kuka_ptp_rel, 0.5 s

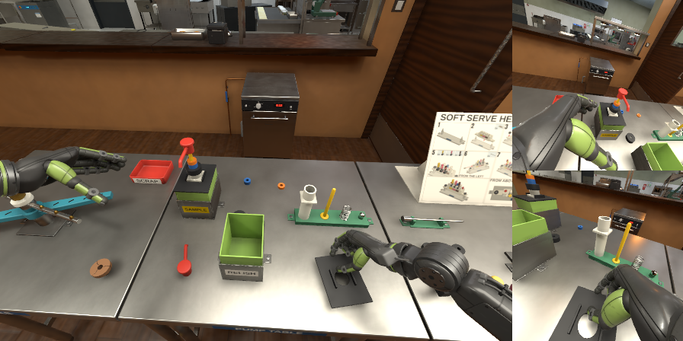R joints 19 57 -40 121 59 -47 37, 391 -145 882, -16 45 -88, 95 31 -1, 15, tips 15 25 124, 15 66 125, 6 44 64, -10 41 57, -21 40 52. L joints 90 116 -88 125 118 -37 32, 362 374 1116, 25 -73 -64, -94 -33 0, 96, tips 15 12 123, 21 -106 124, 4 -106 125, -13 -107 122, -28 -104 102. Torso joints 460. Base. Head 11 43. Camera 102 16 1435, 72 13 -68, 18 -98 0

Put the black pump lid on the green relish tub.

R: PTP_REL {A1 13.60, A2 -12.45, A3 -0.61, A4 3.78, A5 -6.75, A6 -17.48, A7 14.41}
R: GRIP(0.0)
R: SET_thumb({thumb_x -0.6, thumb_y 0.9, thumb_z 0.0})
R: SET_index({index_x -0.2, index_y -2.5, index_z -0.8})
R: SET_ring({ring_x 0.3, ring_y 1.4, ring_z -1.0})
R: SET_little({little_x -0.4, little_y 1.2, little_z -0.4})
